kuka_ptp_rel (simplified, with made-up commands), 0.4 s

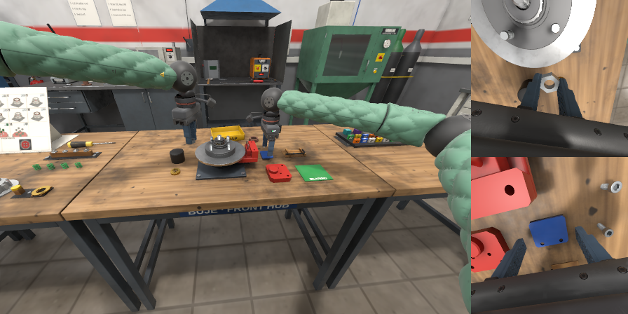R joints 97 46 -91 101 95 -93 -35, 798 -216 43, 0 0 -100, 100 0 0, 78. L joints 125 33 -117 105 -64 78 130, 739 94 133, 0 1 -100, -93 36 0, 26. Torso joints 478. Base. Head -6 31. Camera 152 -10 410, 85 -9 -53, -10 -99 0

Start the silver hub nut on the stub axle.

R: PTP_REL {A1 0.02, A2 -0.03, A3 0.00, A4 0.03, A5 -0.01, A6 -0.02, A7 0.06}
L: PTP_REL {A1 -0.28, A2 -7.54, A3 2.54, A4 -5.75, A5 3.18, A6 0.87, A7 1.66}
L: GRIP(0.0)
